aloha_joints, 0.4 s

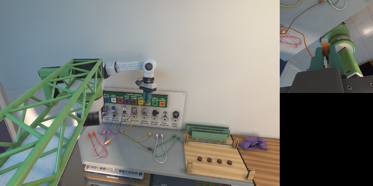R joints -6 104 78 105 -114 -99 -65, 575 -295 434, -11 6 -99, -61 -79 2, 15. Torso joints 536. Base. Camera -387 -212 930, 91 -4 -42, -4 -100 0
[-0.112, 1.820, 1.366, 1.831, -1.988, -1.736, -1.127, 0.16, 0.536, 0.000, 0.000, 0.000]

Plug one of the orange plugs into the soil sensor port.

[-0.083, 1.892, 1.359, 1.705, -2.113, -1.813, -1.161, 0.00, 0.536, 0.000, 0.000, 0.000]
